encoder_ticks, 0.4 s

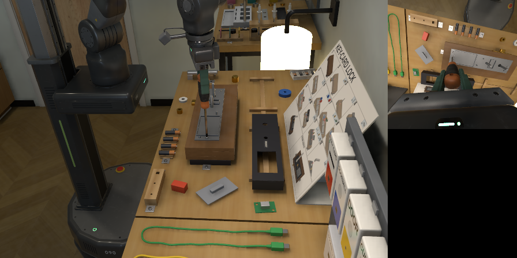R joints 35 37 75 0 68 129, 462 -359 238, 1 0 -100, -27 96 0, 31. Torso joints 486. Camera 584 -1263 721, -14 81 -56, 99 12 -8
2446,2465,2900,2051,2824,3516,31,486

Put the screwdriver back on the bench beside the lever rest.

2442,2454,2895,2047,2838,3494,22,486
